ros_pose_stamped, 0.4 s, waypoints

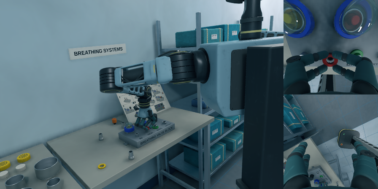R 434 -242 295, 0 0 -100, -99 -13 0, 112, tips 19 -66 131, 19 66 131, -19 66 131, -19 -66 131. L 443 324 55, 0 0 -100, 56 -83 0, 6, tips 19 10 111, 19 -12 111, -19 -15 111, -19 12 111. Base. Camera -569 444 525, 96 -11 -25, -13 -99 -9
right_pose: {position: {x: 0.4341, y: -0.2416, z: 0.2946}, orientation: {x: 0.751, y: -0.660, z: 0.000, w: 0.000}}
right_gripper: {position: 0.1117}
right_thumb: {thumb_x: 0.0186, thumb_y: -0.0659, thumb_z: 0.1311}
right_index: {index_x: 0.0186, index_y: 0.0657, index_z: 0.1312}
right_middle: {middle_x: -0.0186, middle_y: 0.0657, middle_z: 0.1312}
right_ring: {ring_x: -0.0186, ring_y: -0.0657, ring_z: 0.1312}
left_pose: {position: {x: 0.4429, y: 0.3239, z: 0.0547}, orientation: {x: -0.957, y: -0.291, z: 0.001, w: 0.001}}
left_gripper: {position: 0.0063}
left_thumb: {thumb_x: 0.0186, thumb_y: 0.0101, thumb_z: 0.1108}
left_index: {index_x: 0.0186, index_y: -0.0124, index_z: 0.1110}
left_middle: {middle_x: -0.0186, middle_y: -0.0151, middle_z: 0.1109}
left_ring: {ring_x: -0.0186, ring_y: 0.0122, ring_z: 0.1110}
base: {forward: 0.0000, left: 0.0000, turn_left: 0.000}

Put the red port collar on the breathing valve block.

right_pose: {position: {x: 0.4343, y: -0.2415, z: 0.2946}, orientation: {x: 0.751, y: -0.660, z: 0.000, w: 0.000}}
left_pose: {position: {x: 0.4426, y: 0.3241, z: 0.0347}, orientation: {x: -0.959, y: -0.284, z: 0.001, w: -0.003}}
left_gripper: {position: 0.0000}
left_thumb: {thumb_x: 0.0186, thumb_y: 0.0048, thumb_z: 0.1075}
left_index: {index_x: 0.0186, index_y: -0.0047, index_z: 0.1065}
left_middle: {middle_x: -0.0186, middle_y: -0.0064, middle_z: 0.1061}
left_ring: {ring_x: -0.0186, ring_y: 0.0046, ring_z: 0.1063}
base: {forward: -0.0002, left: -0.0001, turn_left: 0.000}
